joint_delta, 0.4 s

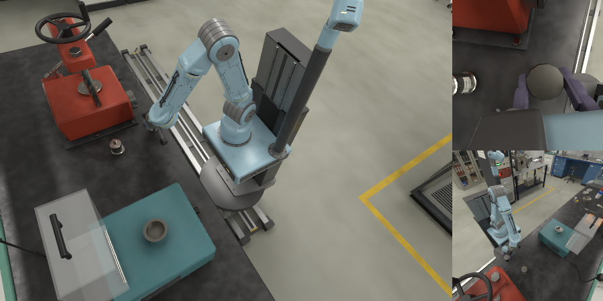R joints -15 17 -21 137 -83 35 124, 432 -134 51, 22 -59 -78, -94 -34 0, 46. Torso joints 431. Base. Camera 595 599 923, -36 -44 -82, -84 53 9

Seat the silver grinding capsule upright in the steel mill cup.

R479398538461602580270487
